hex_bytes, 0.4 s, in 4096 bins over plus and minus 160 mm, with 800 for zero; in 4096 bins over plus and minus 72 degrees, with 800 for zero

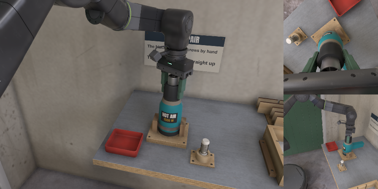R 108 359 665, 0 100 0, -70 0 72, 57. Camera 539, 1 49 87, 100 -1 0

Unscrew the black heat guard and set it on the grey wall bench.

8017FE7FC80480528B947
